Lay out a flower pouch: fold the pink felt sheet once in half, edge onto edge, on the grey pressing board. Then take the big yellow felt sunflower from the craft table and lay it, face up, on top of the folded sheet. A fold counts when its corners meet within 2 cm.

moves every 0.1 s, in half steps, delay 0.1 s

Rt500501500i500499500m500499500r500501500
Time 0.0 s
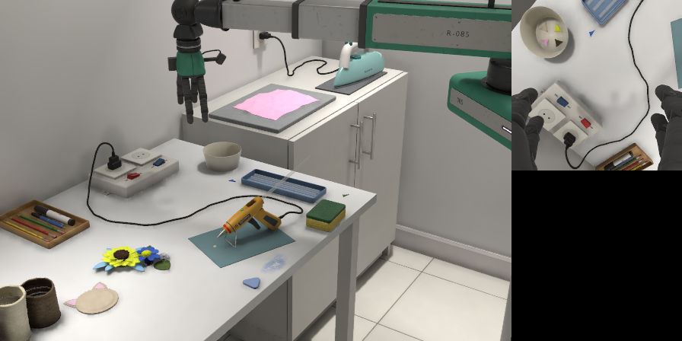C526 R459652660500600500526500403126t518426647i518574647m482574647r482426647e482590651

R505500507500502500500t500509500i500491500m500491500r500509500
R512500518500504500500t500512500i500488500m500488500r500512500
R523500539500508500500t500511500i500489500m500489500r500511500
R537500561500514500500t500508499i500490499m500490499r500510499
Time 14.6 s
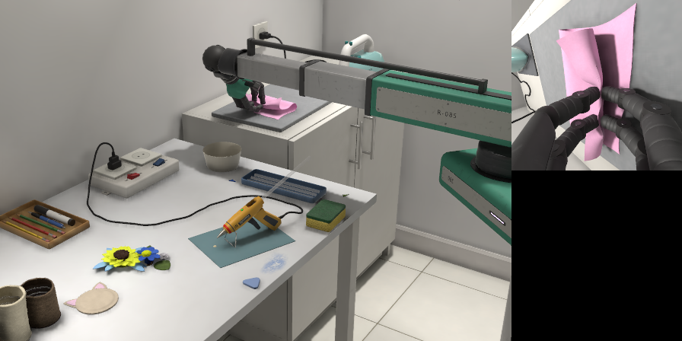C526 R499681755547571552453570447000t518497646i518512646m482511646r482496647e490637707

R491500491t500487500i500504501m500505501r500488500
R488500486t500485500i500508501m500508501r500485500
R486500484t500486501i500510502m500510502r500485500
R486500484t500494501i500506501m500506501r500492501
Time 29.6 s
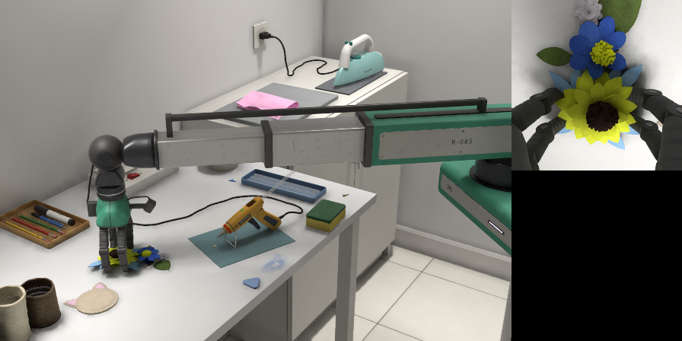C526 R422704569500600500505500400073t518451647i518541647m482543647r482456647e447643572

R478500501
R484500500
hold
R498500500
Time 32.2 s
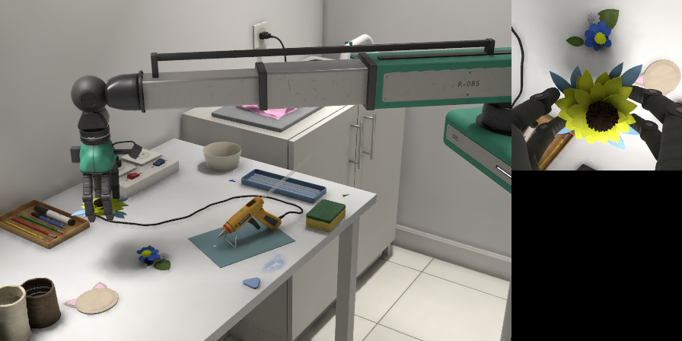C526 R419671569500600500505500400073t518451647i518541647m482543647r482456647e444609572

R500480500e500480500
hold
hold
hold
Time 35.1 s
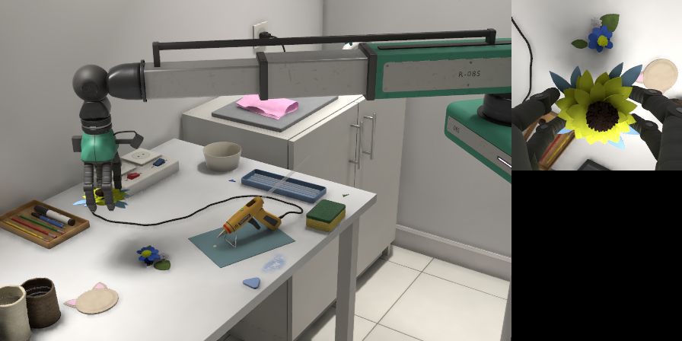C526 R420668572500600500501500400073t518451647i518541647m482543647r482456647e445607575

R540500586500530500500
R543500592500532500500
R545500596500534500500
R545500596500534500500
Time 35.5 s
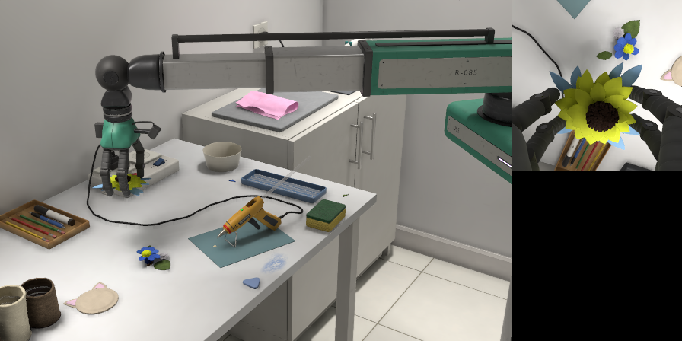C526 R428668590500600500480500402073t518451647i518541647m482543647r482456647e453607591

R543500594502532500500
R543500594502532498500
R545500594500534498500
R545500594500534500500
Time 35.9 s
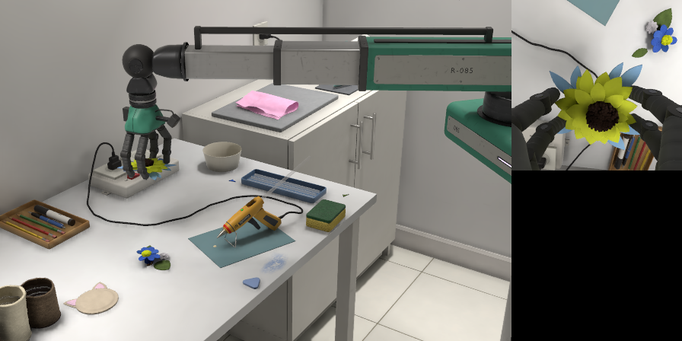C526 R440668614500600500452500412073t518451647i518541647m482543647r482456647e465607614

R543500594500532500500
R543500594502532500500
R545500594502534500500
R545500594500534500500
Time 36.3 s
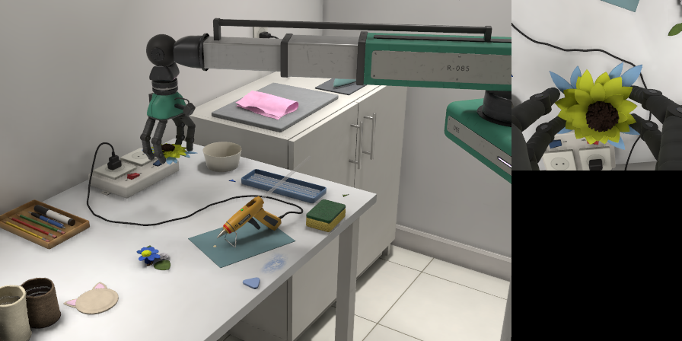C526 R449668635500600500432500427073t518451647i518541647m482543647r482456647e475607632

R545500596500532500500
R545500596502532498500
R543500594502534498500
R543500594500534500500
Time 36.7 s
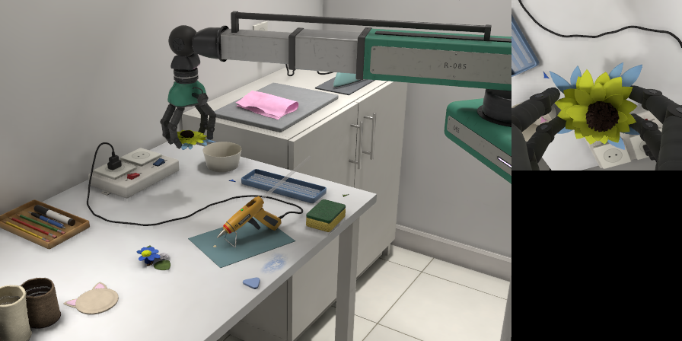C526 R458668654500600500417500444073t518451647i518541647m482543647r482456647e482607646

R545500594500532500500
R545500594500532500500
R543500594502534500500
R543500594502534500500
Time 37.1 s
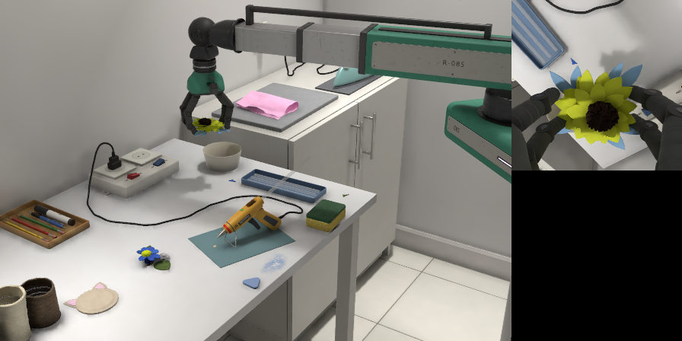C526 R468668675500600499406500467073t518451647i518541647m482543647r482456647e491607664

R543500594500534498500
R543500594500532498500
R543500594502532500500
R545500594502534500500
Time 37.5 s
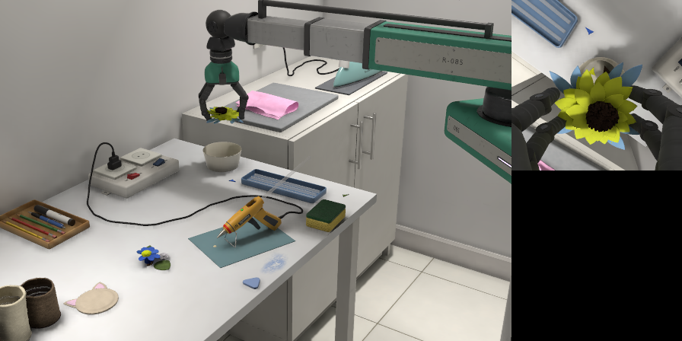C526 R477668696500600499400500492073t518451647i518541647m482543647r482456647e498607683

R545500594500534500500
R545500594500532500500
R545500594500532500500
R543500596502534498500
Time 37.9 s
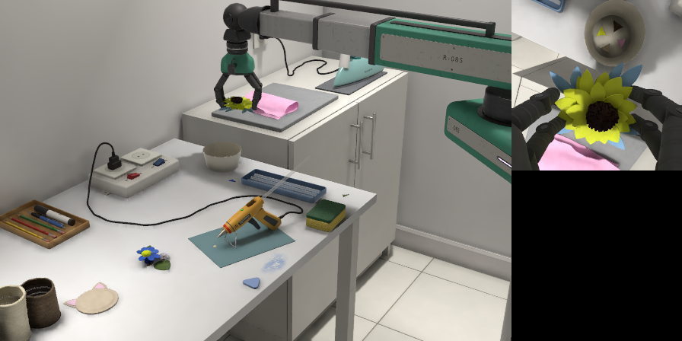C526 R487668717500600499402500518073t518451647i518541647m482543647r482456647e507607701

R543500596502534498500
R545500594500532500500
R545500594500532500500
R543500594500532500500
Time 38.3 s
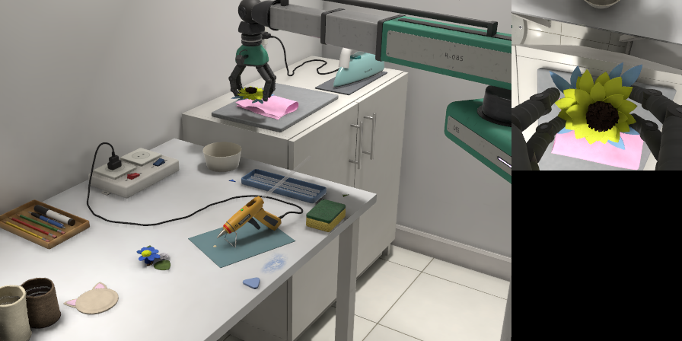C526 R499668741500600499411500545073t518451647i518541647m482543647r482456647e517607725

R540500588502532500500
R537500577502528498500
R527500556500520498500
R516500534500512500500
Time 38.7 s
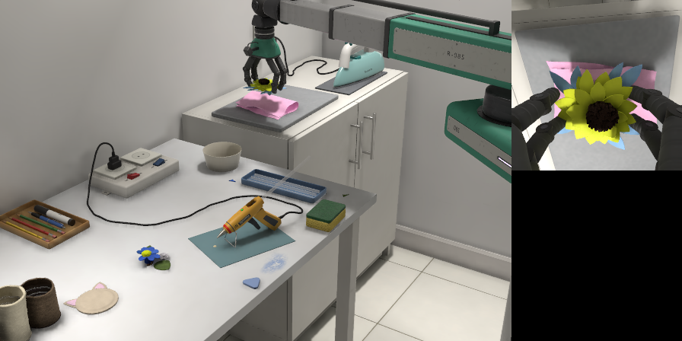C526 R507668759500600500423500564073t518451647i518541647m482543647r482456647e523607741

R506500515
hold
R500500500
hold
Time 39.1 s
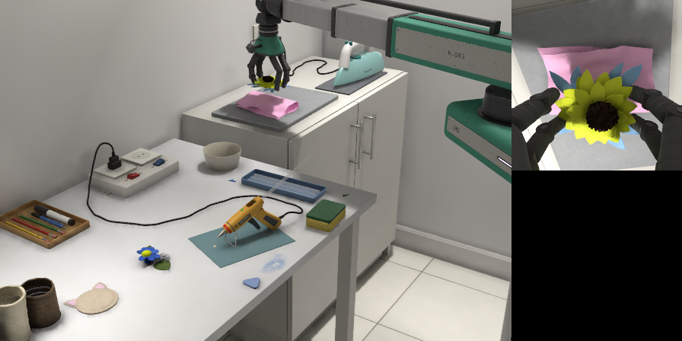C526 R508668762500600500426500567073t518451647i518541647m482543647r482456647e524607743

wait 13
R500502500
R500512500e500512500
R500528500e500528500
R500542500e500540500
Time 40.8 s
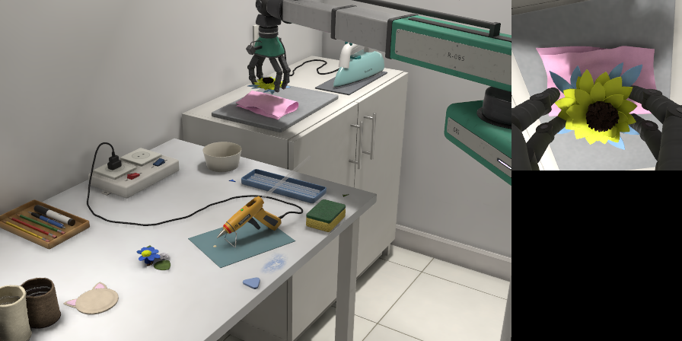C526 R508670762500600500426500567073t518451647i518541647m482543647r482456647e524608742

R500550500e500544500
R500550500e500544500
R500544500e500544500
R500530500t500502500i500496500m500495500r500507500e500530500
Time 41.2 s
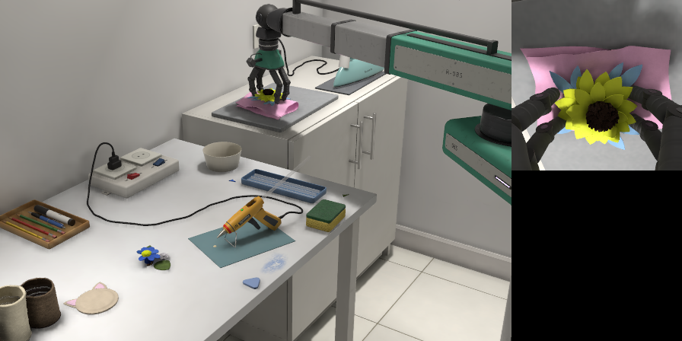C526 R508680762500600500426500567073t518451647i518541647m482543647r482456647e524617742

hold
R500500500t500502500i500496499
Rt500502500i500496499r500507499
hold
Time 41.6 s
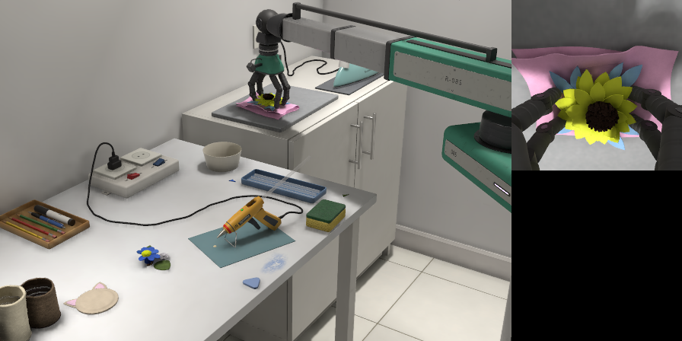C526 R508683762500600500426500567070t518453647i518540647m482542647r482456647e524621742

hold
Rt500501500i500497500r500506500
Rt500496500i500504501m500503500r500499501
Rt500491500i500514501m500512500r500489501
Rt500488500i500518500m500516500r500486500
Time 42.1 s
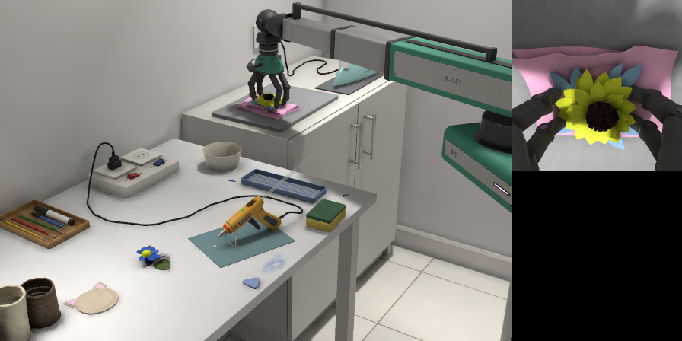C526 R508682762500600500426500567077t518450647i518544647m482545647r482454647e524621742

Ri500515499m500514499r500485499
Rr500492499
hold
Rm500501500
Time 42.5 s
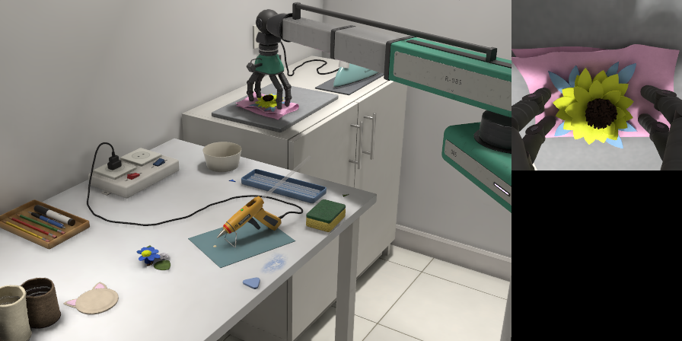C526 R508683762500600500426500567100t518441647i518558647m482559646r482441647e524621742

hold
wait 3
R500498500
R500488500e500488500
R500472500e500472500
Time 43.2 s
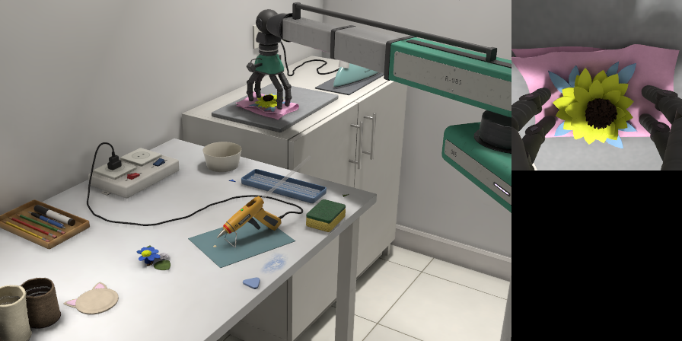C526 R508682762500600500426500567101t518441647i518558646m482559647r482441647e524621742

R500456500e500460500
R500446500e500456500
R500442500e500456500
R500444500e500456500
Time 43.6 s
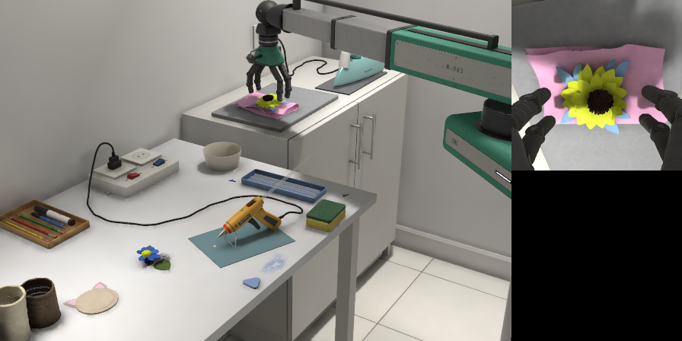C526 R508673762500600500426500567101t518441647i518558646m482559647r482441647e524610742

R500444500e500458500
R500444500e500458500
R500444500e500458500
R500450500e500458500
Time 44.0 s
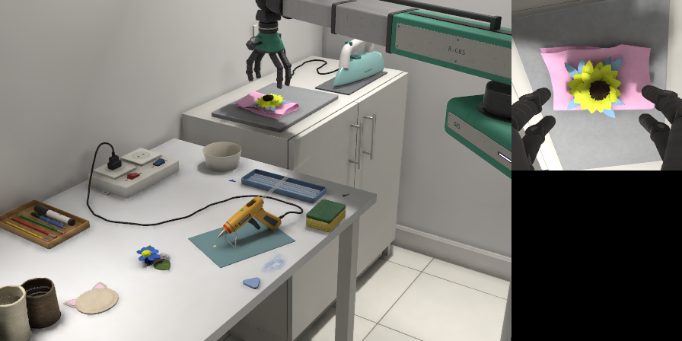C526 R508664762500600500426500567101t518441647i518558646m482559647r482441647e524603742

R500464500e500464500
hold
hold
hold
